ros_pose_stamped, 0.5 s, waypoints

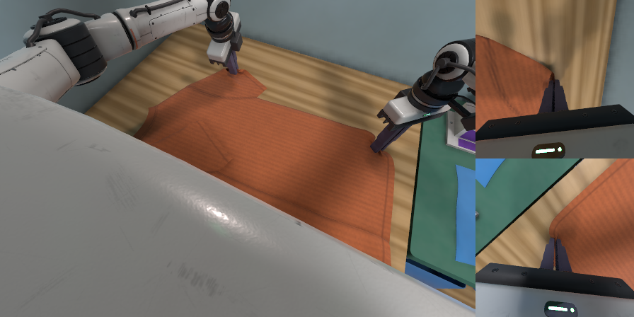R 589 -140 814, 1 0 -100, -72 70 -1, 5. L 664 339 821, 37 2 -93, 92 13 37, 3. Base. Head 29 60. Camera 128 32 1308, 44 24 -87, 48 -88 0
right_pose: {position: {x: 0.5894, y: -0.1403, z: 0.8144}, orientation: {x: -0.389, y: 0.921, z: -0.003, w: 0.003}}
right_gripper: {position: 0.0051}
left_pose: {position: {x: 0.6643, y: 0.3390, z: 0.8214}, orientation: {x: 0.646, y: 0.740, z: 0.130, w: 0.135}}
left_gripper: {position: 0.0026}
base: {forward: 0.0000, left: 0.0000, turn_left: 0.000}
head: {pan: 0.499, tilt: 1.049}

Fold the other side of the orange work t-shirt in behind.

right_pose: {position: {x: 0.5867, y: -0.1395, z: 0.8144}, orientation: {x: -0.400, y: 0.917, z: 0.007, w: 0.004}}
right_gripper: {position: 0.0069}
left_pose: {position: {x: 0.6625, y: 0.3381, z: 0.8274}, orientation: {x: 0.646, y: 0.740, z: 0.131, w: 0.135}}
left_gripper: {position: 0.0000}
base: {forward: 0.0000, left: 0.0000, turn_left: 0.001}
